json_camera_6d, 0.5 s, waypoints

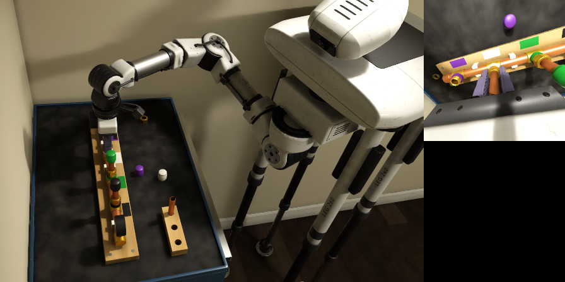R -296 10 1157, -15 71 69, 23 70 -68, 23. Base. Camera 923, 15 -71 -69
{"arm": {"position": [-0.296, 0.010, 1.157], "rotation": [0.961, -0.052, 0.270, 0.228, 0.700, -0.676], "gripper": 0.023}, "base": [0.000, 0.000, 0.000]}

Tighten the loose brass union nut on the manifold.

{"arm": {"position": [-0.296, 0.010, 1.157], "rotation": [0.657, 0.592, -0.467, -0.738, 0.378, -0.560], "gripper": 0.000}, "base": [0.000, 0.000, 0.000]}
